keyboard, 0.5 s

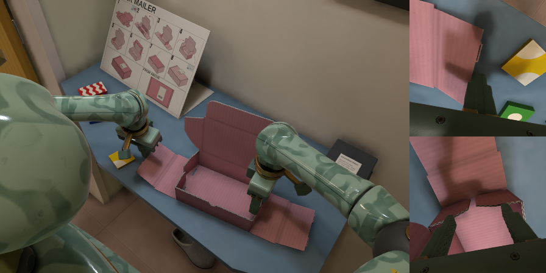R 161 685 420, -1 100 0, -50 0 -87, 68. L -145 721 584, 8 99 15, -90 1 43, 0. Base. Camera 761, 2 74 67, 100 -3 0

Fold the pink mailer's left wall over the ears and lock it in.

L> d57 r77 s28 i8 l4 z32
